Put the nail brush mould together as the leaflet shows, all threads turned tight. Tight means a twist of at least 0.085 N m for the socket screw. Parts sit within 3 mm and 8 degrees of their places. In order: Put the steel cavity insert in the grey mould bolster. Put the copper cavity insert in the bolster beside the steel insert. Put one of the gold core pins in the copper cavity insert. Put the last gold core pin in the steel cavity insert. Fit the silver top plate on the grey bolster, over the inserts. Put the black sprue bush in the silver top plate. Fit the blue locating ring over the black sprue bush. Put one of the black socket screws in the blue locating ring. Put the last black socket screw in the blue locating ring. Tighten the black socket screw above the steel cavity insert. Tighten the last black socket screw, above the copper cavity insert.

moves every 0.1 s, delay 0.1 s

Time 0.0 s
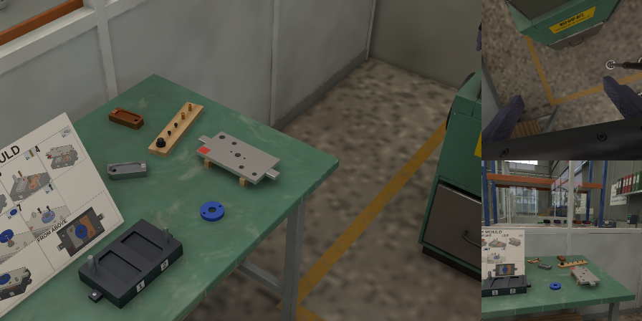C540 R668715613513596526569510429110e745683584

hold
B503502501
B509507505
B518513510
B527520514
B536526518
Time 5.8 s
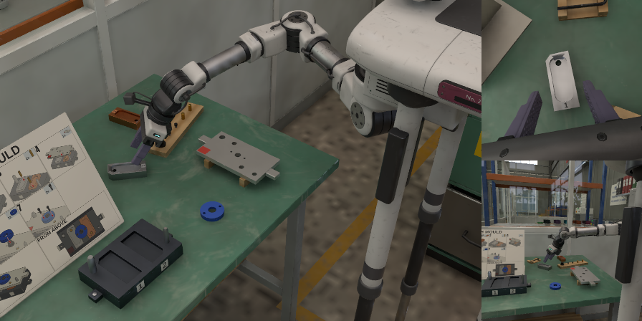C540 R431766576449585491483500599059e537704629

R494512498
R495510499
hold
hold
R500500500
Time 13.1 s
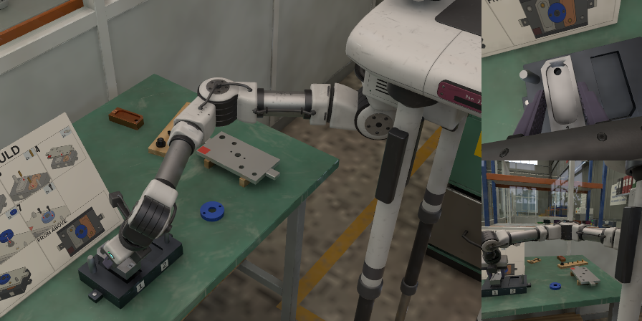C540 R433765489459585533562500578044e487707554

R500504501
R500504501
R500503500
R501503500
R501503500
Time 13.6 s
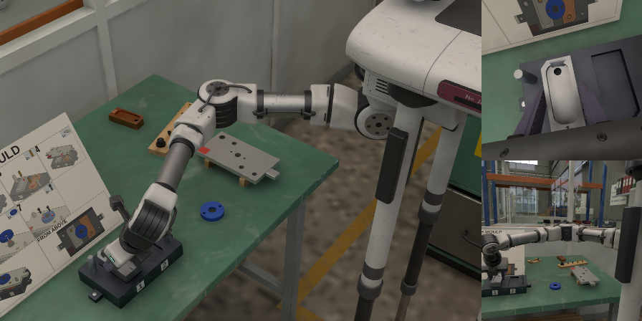C540 R432768489459585533562500578044e487708554

R500503500
R500503500
R501503500
R501502500
hold
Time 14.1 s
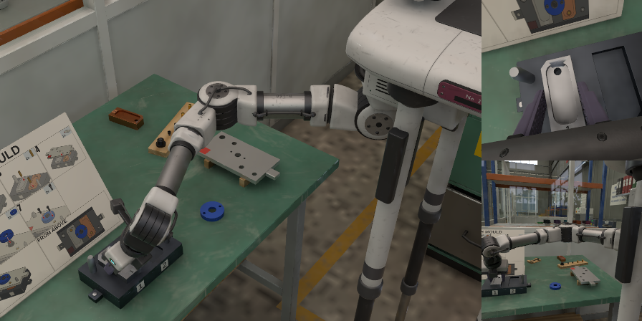C540 R433770489459585533562500578044e487709554

hold
R500499500
R500499500500500500510
R500499500500500500508
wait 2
R501499499
R504492497
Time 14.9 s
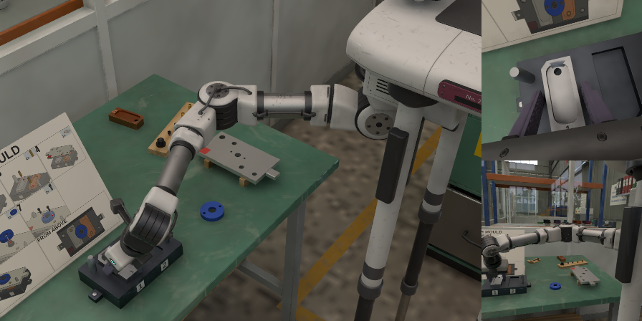C540 R433770489459585534562499578052e487709553

R507484495
R507478496
R506477501500500500506
R506483514
R506492527499499499500
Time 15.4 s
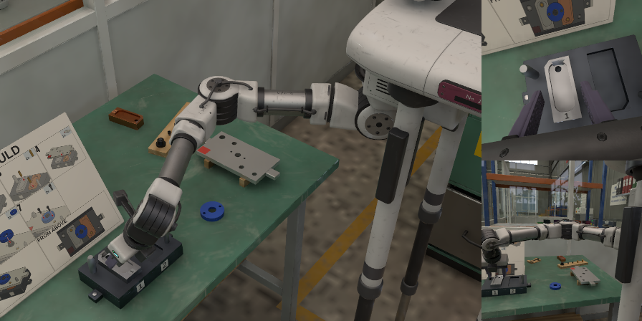C540 R436760488459585533562500578052e487704556

R508498541499499498500
R511501550498498497500
R513503557498498497500
R514504561498498497500
R513503563499498497500
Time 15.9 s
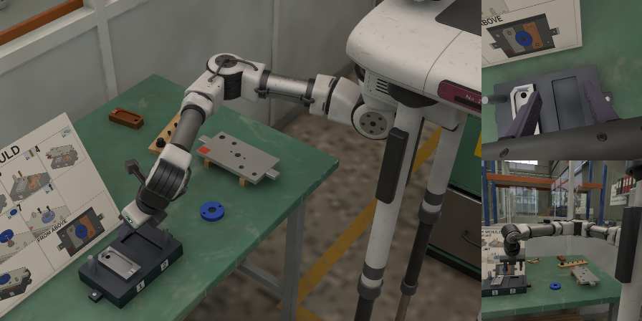C540 R440759510460587530560500580058e492703578

R511503563498498496500
R509503564498498496500
R506503564498498497500
R502502564499498497500
R499502563499498496500
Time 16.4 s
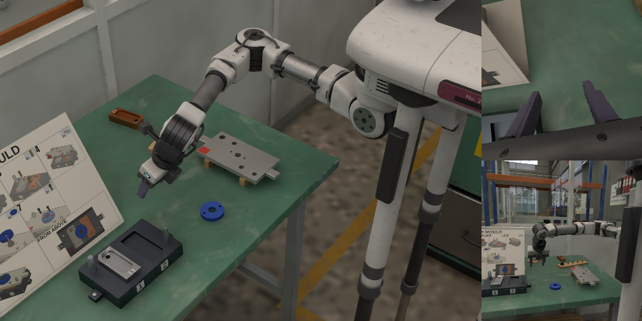C540 R446761544464590525557500582058e510704609

R495502563498498496500
R491502564498498497500
R487502563498498497500
R484502562499498497500
R481502560499498497500
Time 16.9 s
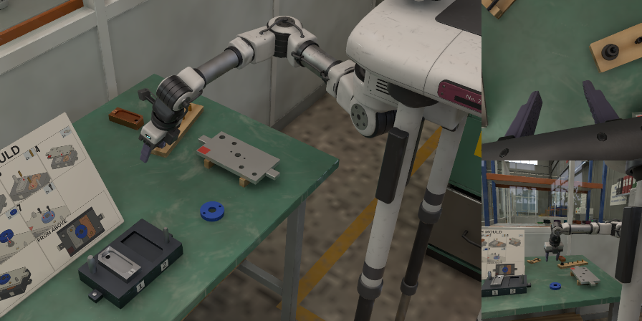C540 R442762581470593519553500585058e531705626

R478502560498498497500
R475501559498498498500
R474501558499498498500
R474501556499498497500
R475502553499498497500
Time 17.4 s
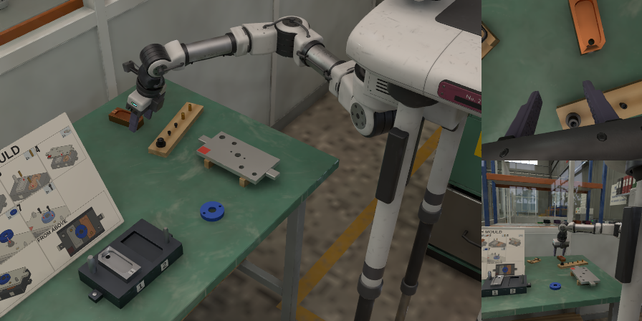C540 R429763613474596515549500587058e530707626

R478505545
R483509535500499499500
R489512521500499499500
R494513510
R497509503
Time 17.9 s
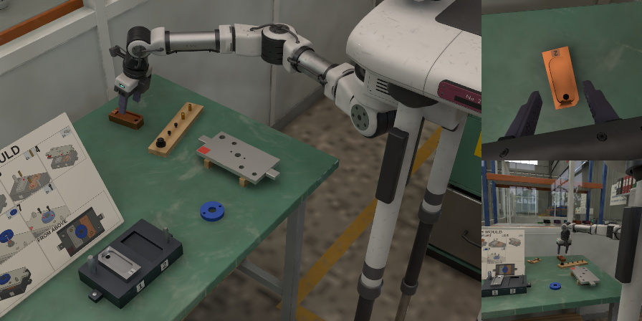C540 R420768632478597512547500588058e523710621

hold
hold
hold
R498506499
R497513499
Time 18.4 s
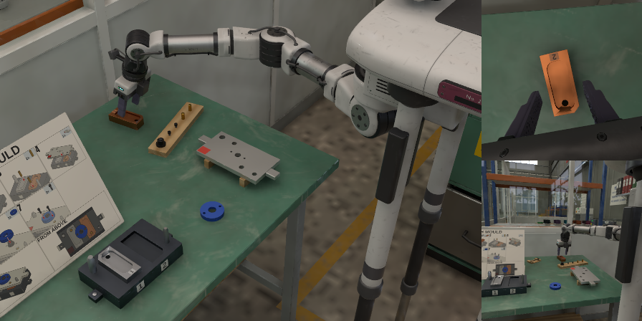C540 R420770632477597513547500588058e523711621

R496516500
R497514501
R498511502
R498508501
R498505501
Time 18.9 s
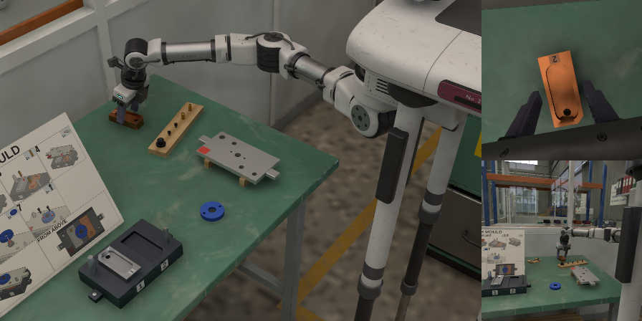C540 R418777633477597513547500588058e521714619

hold
hold
R500500499500500500460
R500500499500500500460
R500500500500500500460
hold
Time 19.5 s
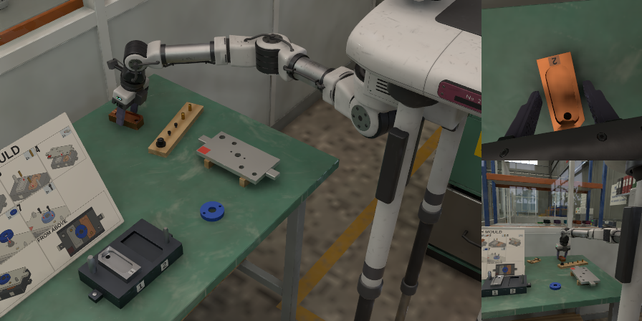C540 R418778633477597513547500588058e521715619

R501500500500500500460
R500500500500500500460
R500500500500500500490
R500500500500500500490
R500500500500500500490
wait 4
R500491500
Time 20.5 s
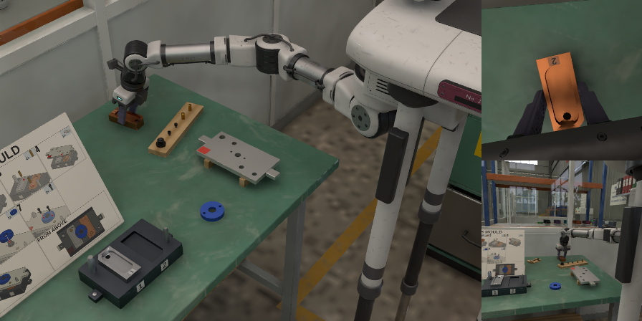C540 R418778633478597513548500588044e521715619

R500481500
R500466500
R501455498500500501500
R504451492
R506452485e506480504
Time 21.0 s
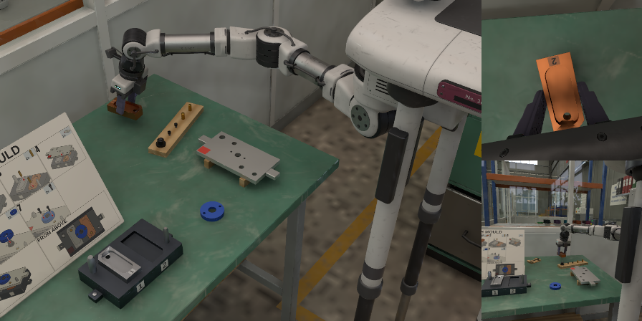C540 R418766632478597512548500588044e521709619

R511461474500501500500
R515472463500502500500
R519485452500502500500
R522493445500502500500
R523498440500502500500
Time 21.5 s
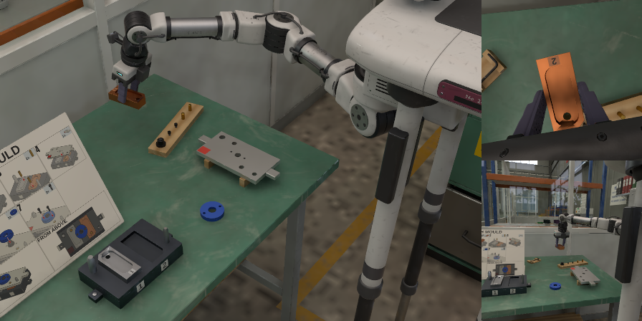C540 R424749617478597513550499587044e526700623

R523499439499503500500
R521500438
R519499438499502500500
R517499437500502500500
R515499437500503500500
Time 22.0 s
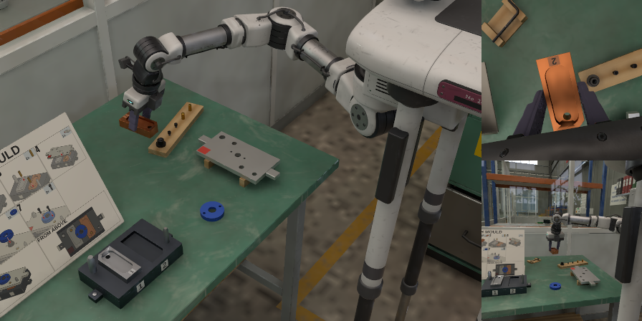C540 R436749585478597514553500585044e526698622

R513499436
R512498436499502500500
R510498437500502500500e471501473
R508498437500502500500e469501468
R506498436500502500500e468498462
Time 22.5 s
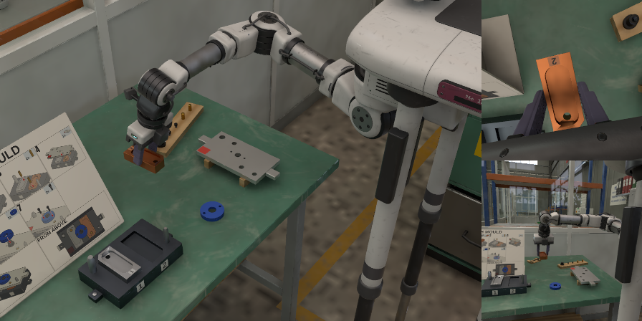C540 R443749552479597515557499582044e513696611

R504498436499503500500e469496458
R502498437
R501500439500502501500
R501508447500502501500
R501517457
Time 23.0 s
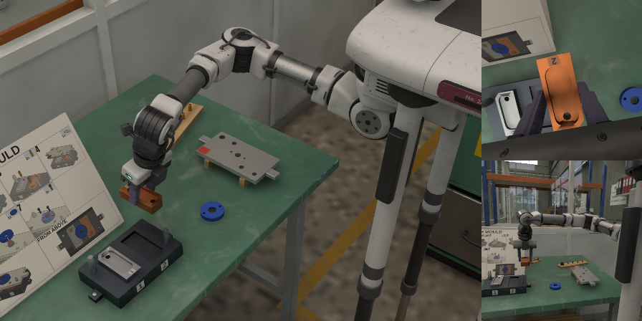C540 R444749518480597516560499580044e497695588

R501526472500501500500
R501530483
R500526492
R500517497
R500507500
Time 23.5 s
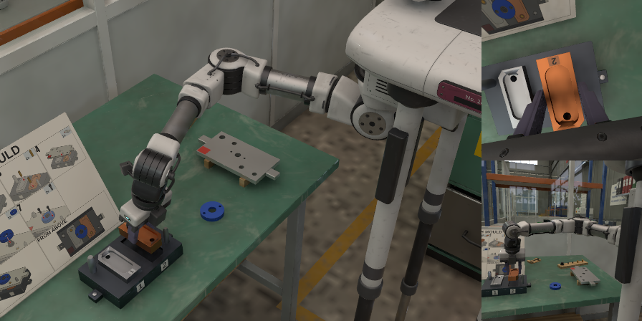C540 R445763503480597517562499579044e492702576

R501500500
hold
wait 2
R500498500
R500499500500500501500
R500501500501500502500
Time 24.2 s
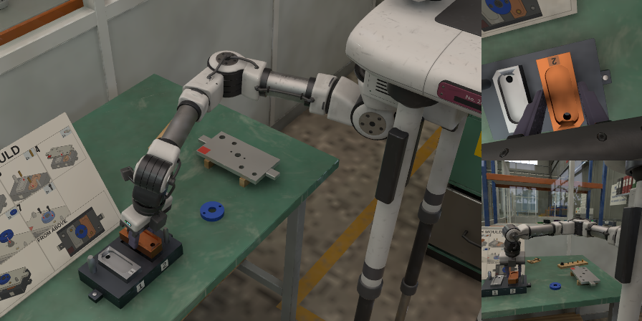C540 R445766503480597517562499579044e492703576

R500502500
R500502499501500501500
R500503500
R501503500
R501503500
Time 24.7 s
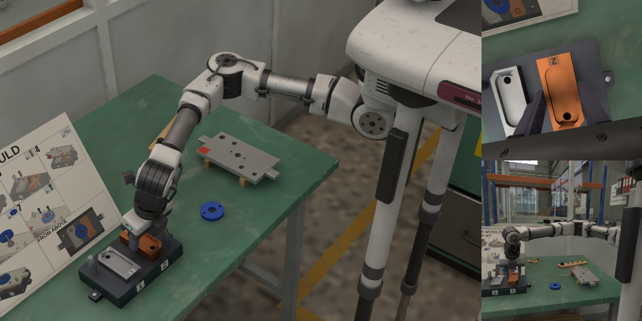C540 R445768503478596518562499578044e491703576

R500503500
R500503500
R500502500
R500501500
R500501500
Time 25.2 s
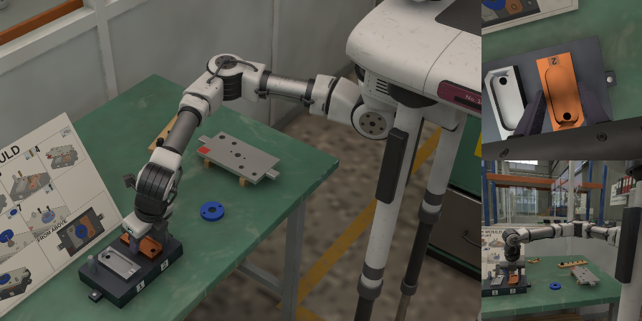C540 R445770503479596518562499578044e491705576

hold
hold
R500499500
R500500500500500501510
R500499500500500501508
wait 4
R500499500
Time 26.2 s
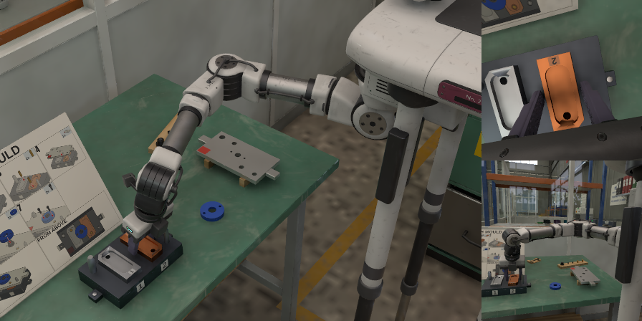C540 R445770503478596518562500578052e491705576

R502491498
R504482497
R504476499
R503476504501500500472
R504483516
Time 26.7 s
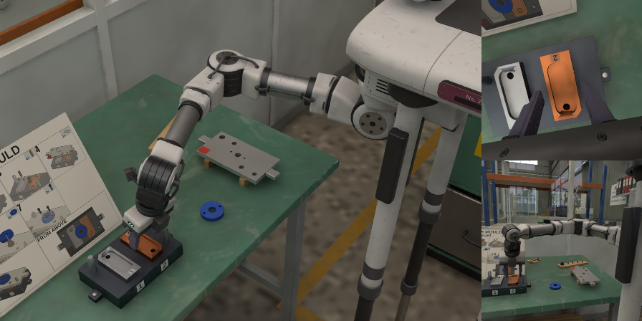C540 R446762503478596518562500579052e492700576

R505491529501500501500
R506497542501499502500
R507500551502499502500
R508501558502499502500
R509502562502499502500e533500550
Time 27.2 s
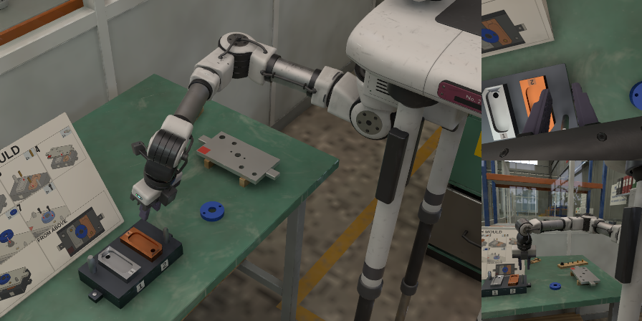C540 R449758523475595520561500579024e502697596

R509502564502499502500e538501550
R509501564502498502500e541500546
R509501564502498502500
R510501564503499502500
R509501564503499503500
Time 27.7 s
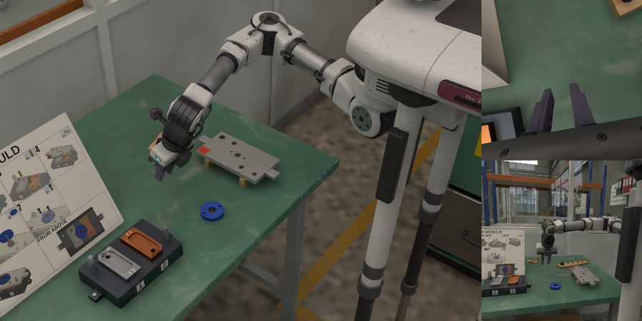C540 R454759554471593521559500581024e519697617

R509501564502499503500
R510501564502499502500
R510501564502499502500
R509501563502498503500
R509501564502498503500
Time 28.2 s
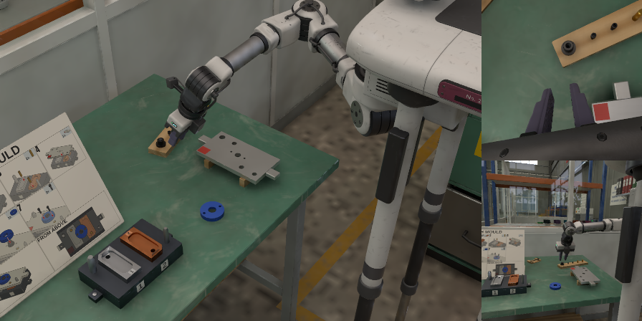C540 R459759588466591524557500582024e546697633

R509501564502499502500
R509501563502499502500
R509500561502499503500
R509501559502499503500
R508505551502499502500
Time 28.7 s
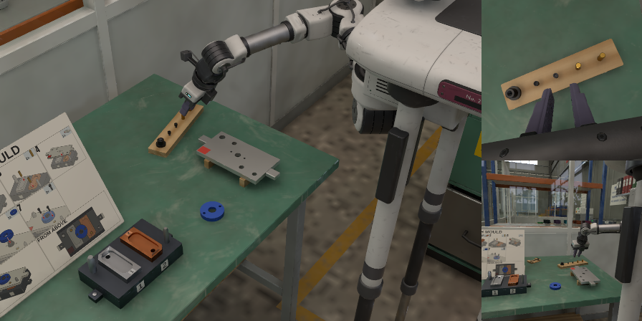C540 R463760621460588525555500584024e571699638

R506509539502499502500
R503512524
R502513512
R500509504
hold
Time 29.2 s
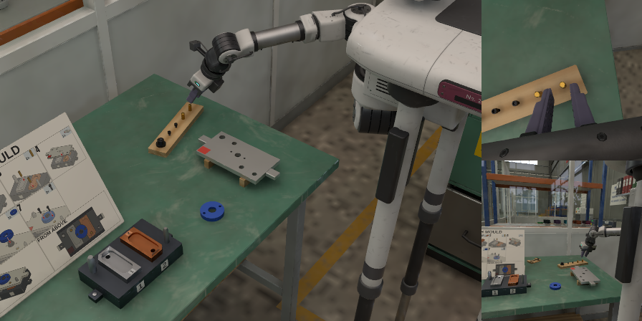C540 R466766640458587527553500585024e579704639

hold
hold
hold
R497504501
R494509502
R494512502
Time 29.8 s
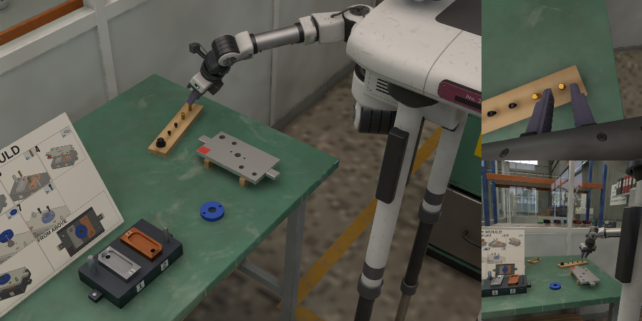C540 R465767640458587527553500585024e579704639

R495510503
R496508503
R497507502
R498504501
R499501501
